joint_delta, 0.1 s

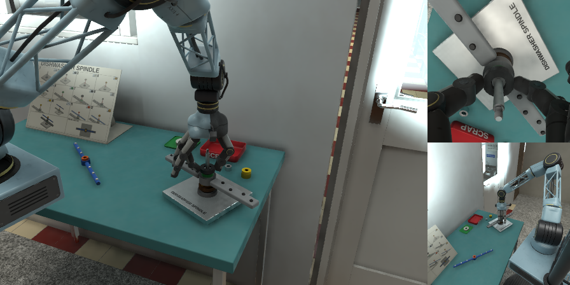R joints 71 49 61 120 -60 50 -106, 567 -231 117, 0 0 -100, -67 74 0, 38, tips 0 -32 175, 30 99 175, 0 29 177, -30 94 176. Torso joints 521. Camera -197 -794 669, 73 52 -45, 58 -81 1

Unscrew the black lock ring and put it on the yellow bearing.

R499500499500500499504501t500499500m500501500r500500500
